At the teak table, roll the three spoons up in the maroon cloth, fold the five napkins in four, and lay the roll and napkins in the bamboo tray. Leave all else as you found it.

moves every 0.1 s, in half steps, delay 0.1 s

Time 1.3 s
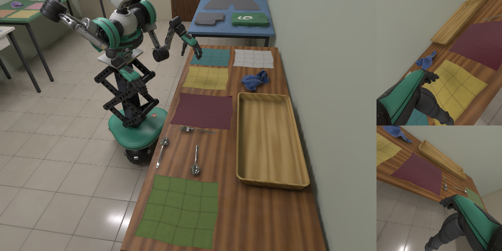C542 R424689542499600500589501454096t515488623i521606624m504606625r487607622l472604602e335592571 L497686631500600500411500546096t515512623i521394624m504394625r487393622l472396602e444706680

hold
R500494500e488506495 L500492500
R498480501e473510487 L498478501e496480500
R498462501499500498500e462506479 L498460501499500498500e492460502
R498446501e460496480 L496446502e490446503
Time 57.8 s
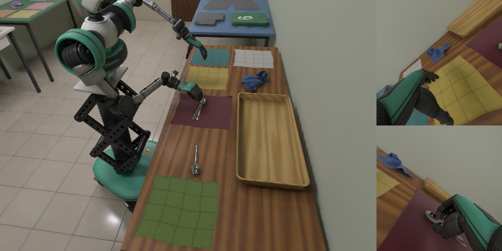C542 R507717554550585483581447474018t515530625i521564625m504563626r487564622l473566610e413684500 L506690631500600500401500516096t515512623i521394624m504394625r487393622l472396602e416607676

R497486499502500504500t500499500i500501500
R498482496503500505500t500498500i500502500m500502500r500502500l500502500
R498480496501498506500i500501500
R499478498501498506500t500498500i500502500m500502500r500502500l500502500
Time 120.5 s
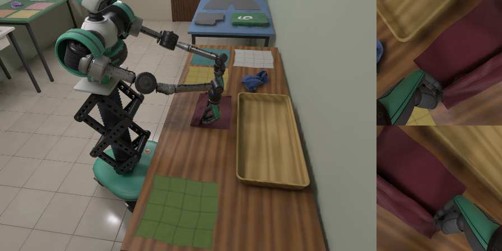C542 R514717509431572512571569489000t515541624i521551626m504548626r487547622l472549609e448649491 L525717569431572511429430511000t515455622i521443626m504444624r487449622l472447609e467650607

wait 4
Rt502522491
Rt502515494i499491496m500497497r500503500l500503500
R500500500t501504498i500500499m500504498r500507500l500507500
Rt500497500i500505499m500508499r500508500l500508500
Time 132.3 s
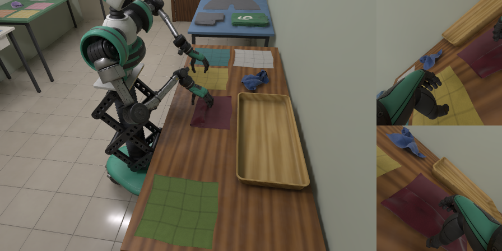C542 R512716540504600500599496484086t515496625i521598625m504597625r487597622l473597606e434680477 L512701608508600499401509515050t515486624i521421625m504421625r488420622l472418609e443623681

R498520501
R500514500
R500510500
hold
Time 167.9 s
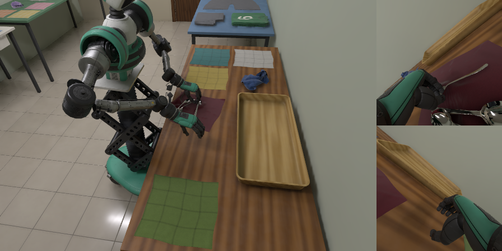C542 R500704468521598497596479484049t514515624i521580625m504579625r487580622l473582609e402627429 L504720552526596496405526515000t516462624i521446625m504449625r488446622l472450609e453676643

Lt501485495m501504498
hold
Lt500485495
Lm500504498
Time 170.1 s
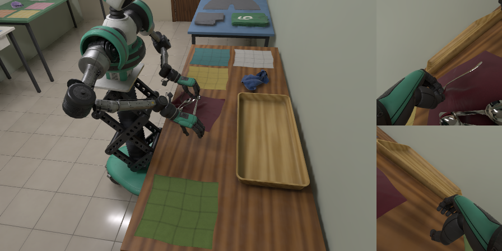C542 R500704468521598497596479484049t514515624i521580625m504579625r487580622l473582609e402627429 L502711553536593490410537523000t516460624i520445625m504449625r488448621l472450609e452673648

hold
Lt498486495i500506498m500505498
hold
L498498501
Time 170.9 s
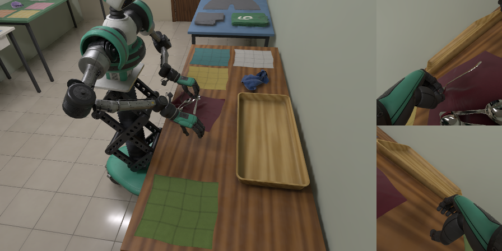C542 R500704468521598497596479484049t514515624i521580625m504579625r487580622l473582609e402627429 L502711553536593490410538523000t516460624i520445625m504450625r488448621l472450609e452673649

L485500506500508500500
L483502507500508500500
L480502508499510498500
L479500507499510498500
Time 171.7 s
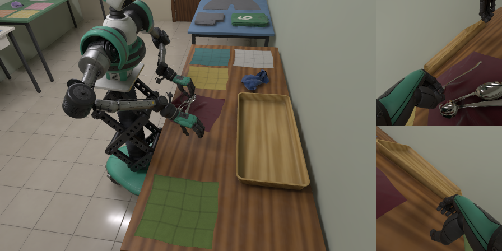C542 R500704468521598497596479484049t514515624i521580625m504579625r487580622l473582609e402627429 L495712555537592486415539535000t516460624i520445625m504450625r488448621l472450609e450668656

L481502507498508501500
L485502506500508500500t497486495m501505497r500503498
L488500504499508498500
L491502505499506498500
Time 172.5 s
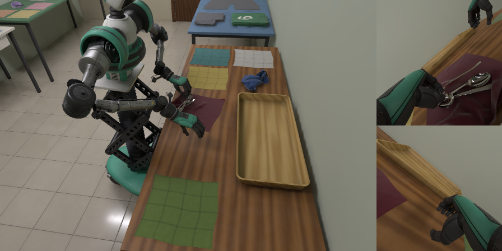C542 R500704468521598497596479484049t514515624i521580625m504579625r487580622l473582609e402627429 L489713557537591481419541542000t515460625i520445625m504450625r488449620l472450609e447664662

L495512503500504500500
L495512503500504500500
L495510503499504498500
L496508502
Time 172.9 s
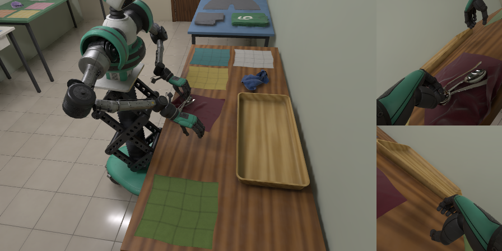C542 R500704468521598497596479484049t514515624i521580625m504579625r487580622l473582609e402627429 L488716557536591480421542545000t515460625i520445625m504450625r487448620l472450609e446664662

L498506501
hold
L499500498
hold
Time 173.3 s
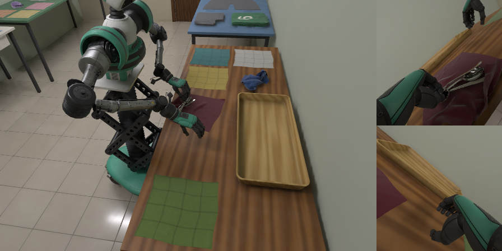C542 R500704468521598497596479484049t514515624i521580625m504579625r487580622l473582609e402627429 L488717558537591479421542545000t515460625i520445625m504450625r487448620l472450609e446664663

hold
hold
hold
L500500500500502500500
hold
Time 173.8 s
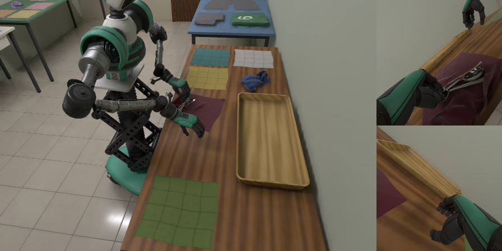C542 R500704468521598497596479484049t514515624i521580625m504579625r487580622l473582609e402627429 L487717557537591479421542545000t515460625i520445625m504450625r487448620l472450609e446664663

L498500501500504500500m500506497r500501500
L498500501500504500500
L501500502500504500500
L501500502t498489496i500505498m501504497
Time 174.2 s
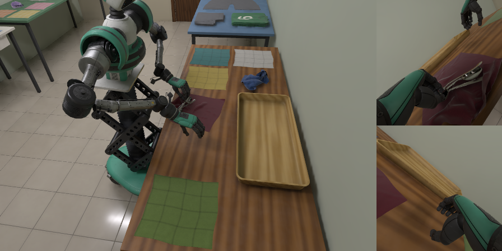C542 R500704468521598497596479484049t514515624i521580625m504579625r487580622l473582609e402627429 L487717557536591478423542547000t515460625i520445625m503450625r487448621l472450609e446663663

L500500500500502500500t499496499i500502500m501502499r500501500
Lt500501500i500499500m500499500r500499500l500499500
Lt500501500i500499500m500499500l500498500
Lt500502500i500498500m500498500r500497500l500497500
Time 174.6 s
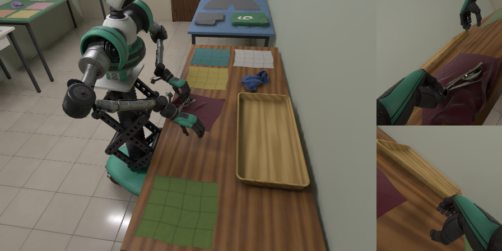C542 R500704468521598497596479484049t514515624i521580625m504579625r487580622l473582609e402627429 L487717557536591478423542548001t515462625i520444626m504449625r487447621l472449609e446663664

Li500498500m500498500
hold
hold
Lt500502500m500498500r500499500l500498500
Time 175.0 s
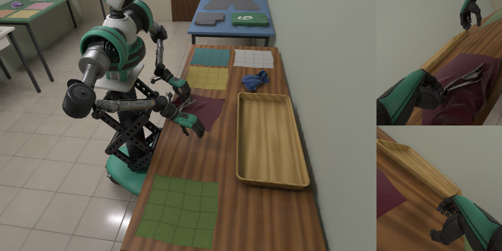C542 R500704468521598497596479484049t514515624i521580625m504579625r487580622l473582609e402627429 L487717557536591478423542548004t515463625i520442626m504447625r487445621l472447609e446663664

Lr500498500
hold
hold
hold
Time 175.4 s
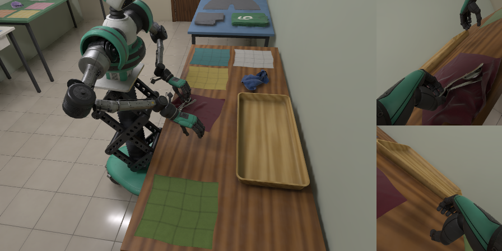C542 R500704468521598497596479484049t514515624i521580625m504579625r487580622l473582609e402627429 L487717557536591478423542548007t515465625i520441626m504445625r487443621l472445609e446663664

hold
Lt500501500m500498500r500499500l500498500
Lt500502499i500498499m500495500r500497500l500494500
Ll500493500
Li501498500l500494500
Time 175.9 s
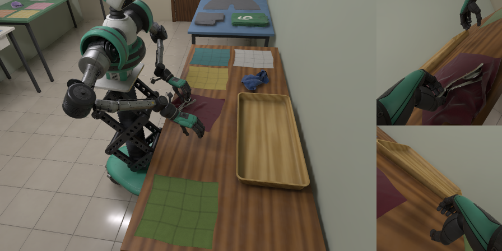C542 R500704468521598497596479484049t514515624i521580625m504579625r487580622l473582609e402627429 L487717558536591478423542548010t515466625i520441625m504442625r487441621l472441609e446663664

Lt500502500i501497500m500497500r500497501l500495500
hold
Li500499500
hold
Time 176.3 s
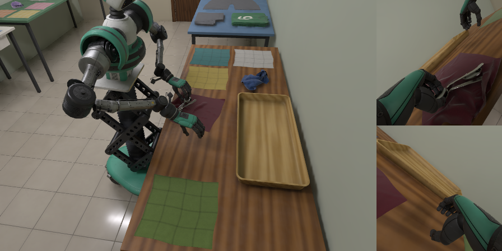C542 R500704468521598497596479484049t514515624i521580625m504579625r487580622l473582609e402627429 L487717557536591478423542548015t515468624i521438625m504438625r487438622l472435609e446663664

Lr500499500
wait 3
L500498500
L500494500t500501500i500499500m500499500e507494501
L498490501
L498486501501500502500
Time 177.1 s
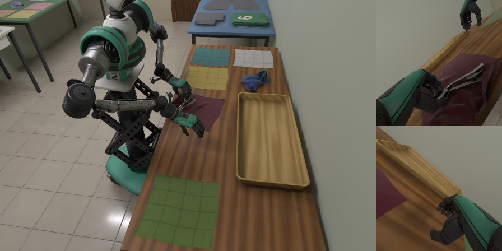C542 R500704468521598497596479484049t514515624i521580625m504579625r487580622l473582609e402627429 L487717557536591478423542548016t515469624i521438625m504438625r487437622l472435609e446663664

L496484500502498504500
L497482499502498504500r500499500l500499500
L496482500502498504500
L496484502502500504500
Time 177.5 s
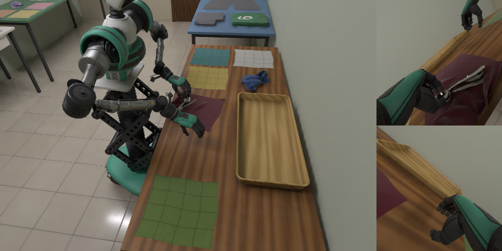C542 R500704468521598497596479484049t514515624i521580625m504579625r487580622l473582609e402627429 L487714558534591479422540548018t515469624i521437625m504437625r487437622l472435609e447662664

L496486500502500504500
L496490500504498503500t500501500i500499500m500499500l501499500
L493496499502496504500
L490500498503496505500m500498500r500499500
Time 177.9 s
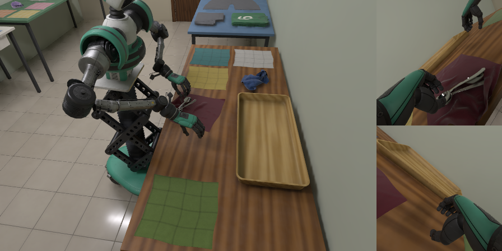C542 R500704468521598497596479484049t514515624i521580625m504579625r487580622l473582609e402627429 L486711558532593480421538548018t515469624i521437625m504437625r487436622l472434609e448661664

L484504495503494505500t500501500i500499500l500499500
L480504492504492507500t500501500i500499500r500498500
L476506492504490507500
L475506491504490507500t500501500i500499500m500499500l500499500
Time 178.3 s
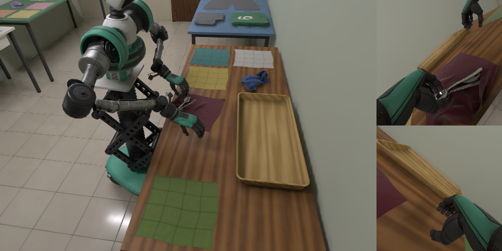C542 R500704468521598497596479484049t514515624i521580625m504579625r487580622l473582609e402627429 L483712557530594483418534545021t515471624i521436625m504435625r487435622l473433609e447664662

L472508490505490509500
L471508488505488509500t500501500i500499500r500499500l500499500
L471508488505488509500l500499500
L471508488504488507500t500502500i500499500m500499500l500499500
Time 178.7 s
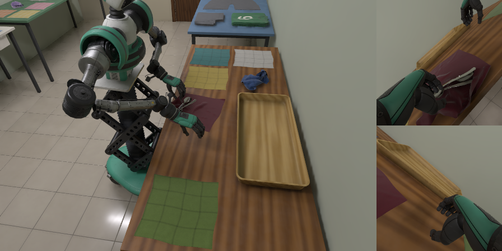C542 R500704468521598497596479484049t514515624i521580625m504579625r487580622l473582609e402627429 L477714555525596488413528540022t515472624i521435625m504434625r487434622l473432609e445669657

L474508489504488507500t500501500l500499500e493526470
L474506489504488507500t500502500i500498500m500499500r500499500l500499500
L477506491504490507500i500499500l500499500
L480506492503492505500i500499500m500499500r500499500l500498500
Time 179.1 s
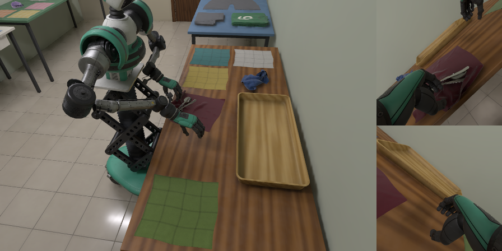C542 R500704468521598497596479484049t514515624i521580625m504579625r487580622l473582609e402627429 L472715553521597492408523533025t515473624i521434625m504433625r487433622l473431609e443675651

L487504496502494504500l500499500
L491502496
hold
hold
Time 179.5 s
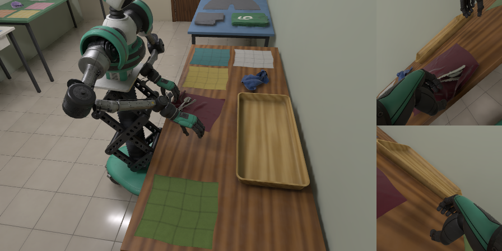C542 R500704468521598497596479484049t514515624i521580625m504579625r487580622l473582609e402627429 L469716552519598494406519529027t515474624i521433625m504433625r487432622l473430609e441677648

hold
L500502500
L500504500i500499500m500499500r500499500
L498508501
L498510501499500498500
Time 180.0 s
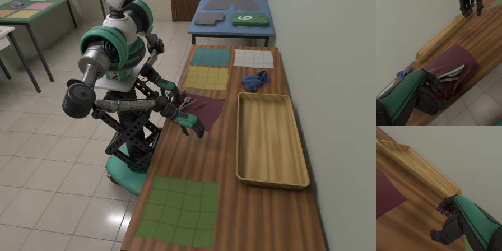C542 R500704468521598497596479484049t514515624i521580625m504579625r487580622l473582609e402627429 L468717552519598494406519529027t515474624i521432625m504432625r487432622l473430609e441678648

L498512501
L498514501499500498500t500501500l500499500
L498514501499500498500
L498514501
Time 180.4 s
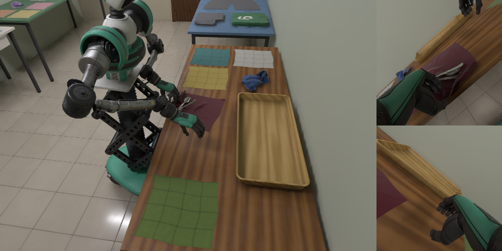C542 R500704468521598497596479484049t514515624i521580625m504579625r487580622l473582609e402627429 L468720552520598494407521529028t514474624i521432625m504432625r487431622l473429609e441678648

L498514501499500498500
L498512501499500498500
L498508501
L500506500499500498500
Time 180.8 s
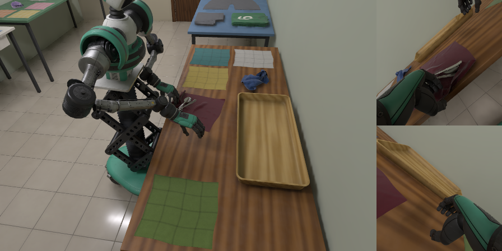C542 R500704468521598497596479484049t514515624i521580625m504579625r487580622l473582609e402627429 L468722552521598493407522529028t514475624i521432625m504432625r487431622l472429609e440678649

hold
hold
hold
L498500501499500498500t501500500i500499500r500501500l500501500
L496500500500500496500t501495499i500502500m500501500r500505500l500505500
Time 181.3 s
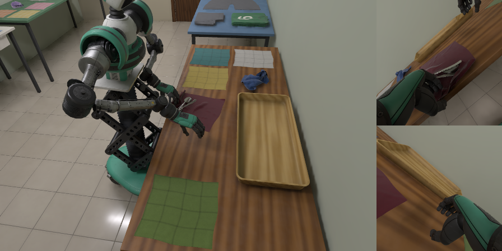C542 R500704468521598497596479484049t514515624i521580625m504579625r487580622l473582609e402627429 L468723552522597493407523529028t514475624i521432625m504432625r487431622l472429609e440678649

L496500500500500496500t500498500i500501500m500502500r500502500l500502500
L496500500498500496500t500495499i500502500m501501500r500504500l500504500
L496500502498500496500t501486496i499507498m501504499l500503500
L496500502499500494500t500499500i500503500m500503500r500501500l500501500
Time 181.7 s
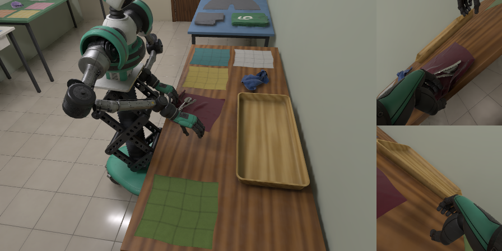C542 R500704468521598497596479484049t514515624i521580625m504579625r487580622l473582609e402627429 L467723552524597492408526529023t515471624i521433625m504433625r487435622l472433609e439678649

L496500502499500494500t500496500i500503500m500502500r500502500l500502500
L496500502497500495500t500498500i500502500m500501500r500503500l500502500
L498500501498500496500t501493498i500504499m500502499r500504500l500504500
L498500501498500496500t501492498i500505499m500503499
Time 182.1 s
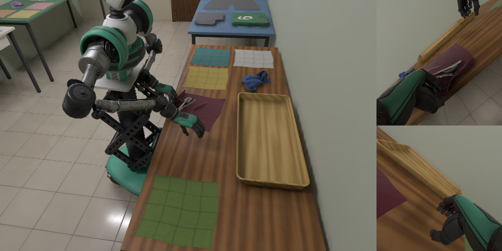C542 R500704468521598497596479484049t514515624i521580625m504579625r487580622l473582609e402627429 L467723552528596491409529528013t515464623i521438625m504436625r487438622l472436609e438677649

L496500500500500496500t501493498r500502500
L496502502499500494500t500498500i500501500l500502500
L496502500497500495500t500498500i500501500m500502500r500502500
L496500502497500495500t500498499i500502499m500502500l500502500
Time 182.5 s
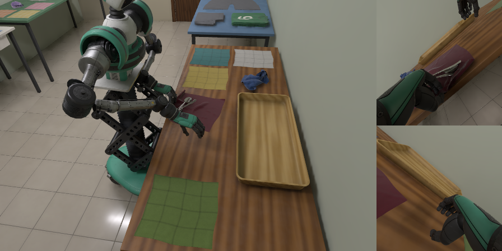C542 R500704468521598497596479484049t514515624i521580625m504579625r487580622l473582609e402627429 L466723553531594491410533528003t516458621i521442624m504438624r487440622l472439609e437678649

Lt500497499i500503499m500503500r500502500
L498500501500500496500t500496499i500504499l500502500
Lt500495499m500502500
L496500500498500496500t500494498i499505499m500502500r500502500
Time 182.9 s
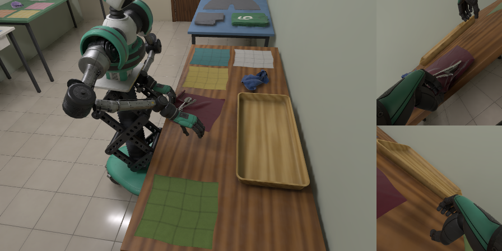C542 R500704468521598497596479484049t514515624i521580625m504579625r487580622l473582609e402627429 L466723553534593490411536528000t516456621i521442624m504441624r487442622l472441609e437677650

L498500501t501492497i499506498m500503499l500501500
Lt501491496i499508497m500503499r500502500l500502500
Lt501490496m500503499
Lt501489495i500509497
Lt502488495i500510497m500503499r500501500
Lt502486494i500511496
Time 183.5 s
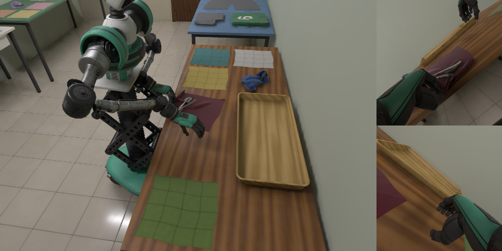C542 R500704468521598497596479484049t514515624i521580625m504579625r487580622l473582609e402627429 L466723553535593489411537527000t516455621i521442624m504444623r487445622l472443609e436677650

Lt502485494m500504499l501501500
Lt502484493i499512496r500501499
Lt502483492i499513495m500505498r500502499
Lt502482491i499515495m501506498l500501500
Lt503481490i499515494l500501500
Lt503480490i499516494m501506498
Lt503478488i499516493m500507497r500501500l500501500
Lt503477488i498517493l500501500
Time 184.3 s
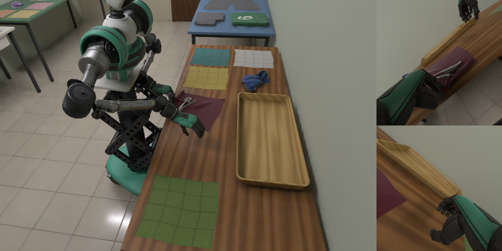C542 R500704468521598497596479484049t514515624i521580625m504579625r487580622l473582609e402627429 L465723553535593489411537527000t516454621i522443625m504445624r487447621l473445609e436677650

Lt503476487m500508497
Lt503479489i498516493m500507497l500501500
Lt504478489i500517493r500501500
Lt505477488i500518492m501508497l500501500
Lt504477487i498518492
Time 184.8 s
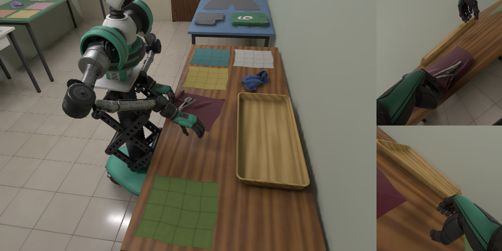C542 R500704468521598497596479484049t514515624i521580625m504579625r487580622l473582609e402627429 L465723553535593489411537527000t515453621i522444625m503445624r487448621l472446609e436677650

Lt504476486i497518492m501509496l500501500
Lt504475486i496519492m501510496r500501500
L502500499t504474485
L504498498501500502500t504473484i494519491m501510495e510500497
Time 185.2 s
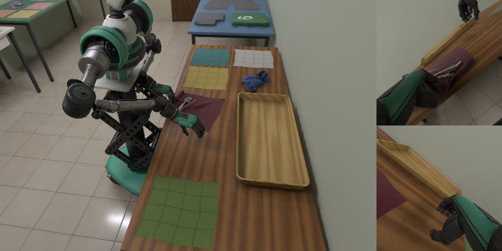C542 R500704468521598497596479484049t514515624i521580625m504579625r487580622l473582609e402627429 L465723553535593489411537527000t516452621i526445625m504445625r487449621l472447609e436677650

L505494497503502505500i491517492m501511495r501501500l500501500
L507488496502502508500
L510480497503502510500i497521490
L512476498504504512500i497521490
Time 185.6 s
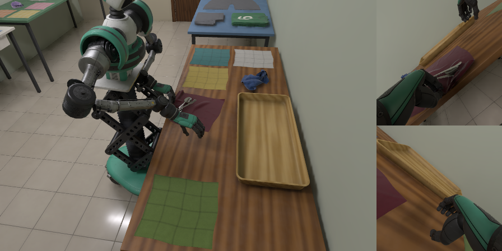C542 R500704468521598497596479484049t514515624i521580625m504579625r487580622l473582609e402627429 L466722552532594490410534529000t515450620i522444625m504445625r488450621l472448609e438677650

L516474496505506513500
L516474496505506513500t505475485
L518476495505504513500
L517478493506504515500
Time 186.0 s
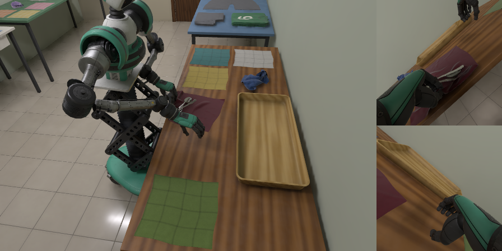C542 R500704468521598497596479484049t514515624i521580625m504579625r487580622l473582609e402627429 L469717552524597492409525532000t516450620i523444625m504445626r488450621l472448609e441676650

L519480493506506515500
L520480492507506514500
L524482490508506516500
L528482488508506520500
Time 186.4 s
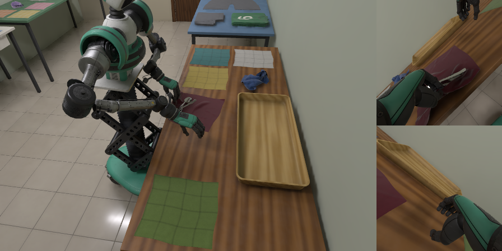C542 R500704468521598497596479484049t514515624i521580625m504579625r487580622l473582609e402627429 L472713551513599495408514536000t516449620i523444626m504445626r488450621l472448609e445676648

L530484489509506522500
L532484488509506522500
L531486486508506520500
L529488487509506518500e536498470
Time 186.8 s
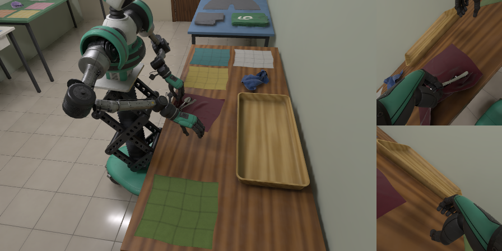C542 R500704468521598497596479484049t514515624i521580625m504579625r487580622l473582609e402627429 L477710548499600501409499541000t516449620i523444626m504445626r488450621l472448609e451677643

L521490489507504514500e530496475
L517490493505502509500e520498483
L509494495501502506500
hold
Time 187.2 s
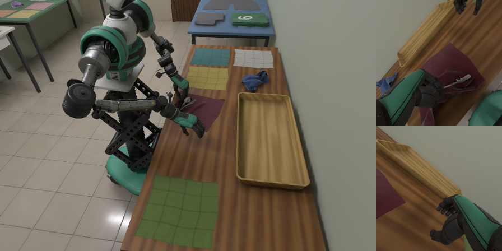C542 R500704468521598497596479484049t514515624i521580625m504579625r487580622l473582609e402627429 L481708546489599506411487543000t516449620i523444626m504445626r488450621l472448609e457677638

hold
hold
hold
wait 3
L503500501501500502500
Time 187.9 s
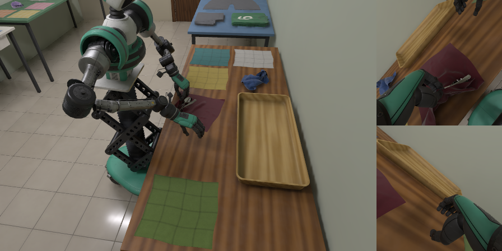C542 R500704468521598497596479484049t514515624i521580625m504579625r487580622l473582609e402627429 L482708546488599506411486544000t516449620i523444626m504444626r488450621l472448609e458677637

L508502498503500505500
L513502495505500509500
L517502493506502512500
L520502492507502514500
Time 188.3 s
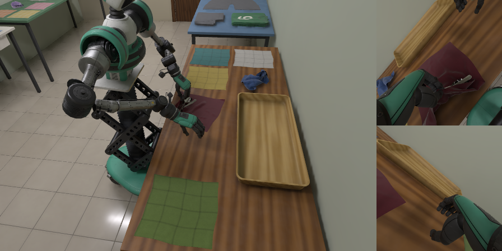C542 R500704468521598497596479484049t514515624i521580625m504579625r487580622l473582609e402627429 L483708546483598508412481543000t516449620i523444626m504444626r488450621l472448609e459677636

L524504490508502516500
L526506489509502518500
L526506489510500519500
L524506490509500518500
